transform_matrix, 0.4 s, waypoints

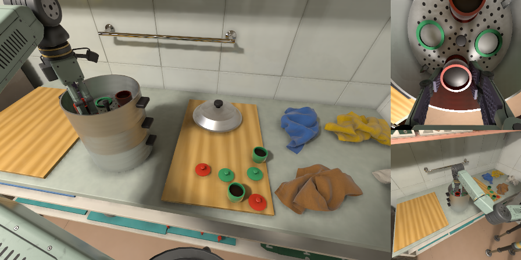R 719 262 234, 0 0 -100, -81 -58 0, 49. Base. Camera 238 -10 559, 72 -9 -69, -12 -99 0
matrix: 0.581 -0.814 -0.001 0.719 -0.814 -0.581 0.001 0.262 -0.002 0.001 -1.000 0.234; gripper: 0.049
base: 0.000 0.000 0.000

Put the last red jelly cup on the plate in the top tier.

matrix: 0.580 -0.814 0.000 0.719 -0.814 -0.580 -0.001 0.262 0.001 0.001 -1.000 0.218; gripper: 0.063
